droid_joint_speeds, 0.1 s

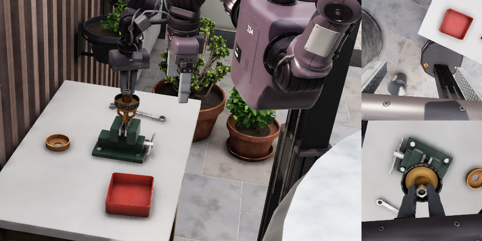R joints 128 33 -127 118 -63 21 -110, 424 -141 1019, 0 0 -100, 99 17 0, 16. L joints -3 144 31 111 -84 57 132, 383 280 1258, 0 0 -100, 0 -100 0, 110. Torso joints 760. Base. Camera 662 1371 1839, -22 -83 -51, -97 21 9

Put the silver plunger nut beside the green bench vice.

[0.06, -0.05, -0.08, 0.00, 0.08, 0.04, -1.08, 1.00, -0.01, 0.00, -0.01, -0.01, 0.00, 0.00, 0.00, 0.00, 0.000, 0.000, 0.000, 0.00]
